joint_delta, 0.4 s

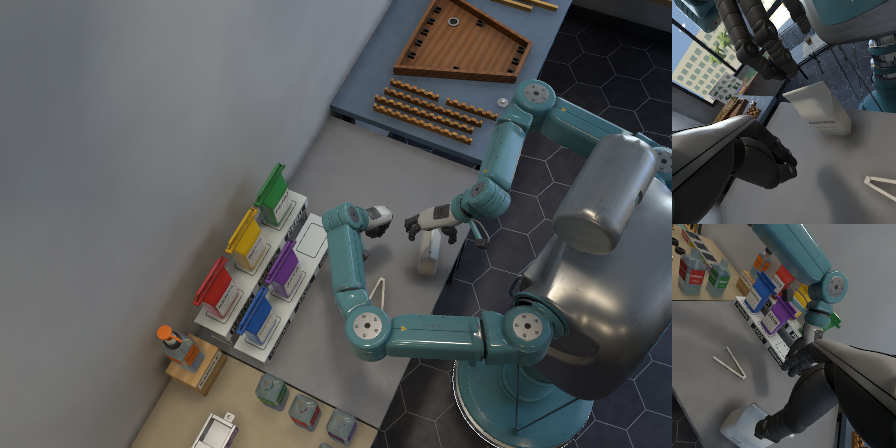R joints 99 0 -85 112 57 -87 80, 370 123 251, 0 0 -100, 85 52 0, 77, tips 15 1 125, 21 93 126, 4 93 125. L joints 91 44 -90 86 117 -64 -66, 506 167 165, 6 1 -100, 15 99 1, 0, tips 15 -41 124, 21 -51 126, 4 -50 125. Torso joints 315. Base. Camera 32 708 1641, 34 -30 -89, -74 -67 -6

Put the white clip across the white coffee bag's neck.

Rt500500500i500500500m500500500 L479492510477514459410520t500514501i500485500m500485500 B500500500
